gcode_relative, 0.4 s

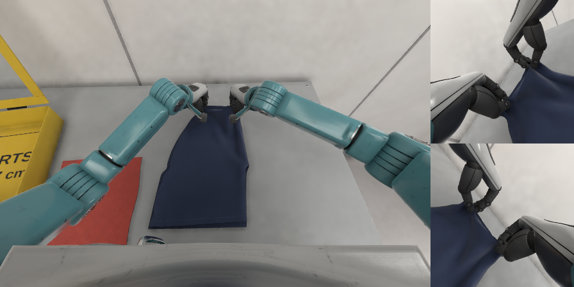R 577 -72 98, 17 5 -98, 93 31 18, 0, tips 19 45 122, 21 57 126, 5 49 122. L 580 48 98, 16 -6 -98, -92 36 -18, 0, tips 20 -45 122, 22 -57 126, 5 -52 124. Base. Head 0 58. Camera 119 0 603, 53 0 -85, 0 -100 0

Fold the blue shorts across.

T1 G91 G1 X-20.1 Y0.7 Z18.7 A1.1 B-2.8 C-0.1 S0.0
T1 M100 (middle) 0.0 -1.0 -0.6
T2 G91 G1 X-20.6 Y-0.4 Z18.4 A-1.3 B-2.9 C0.1 S0.0
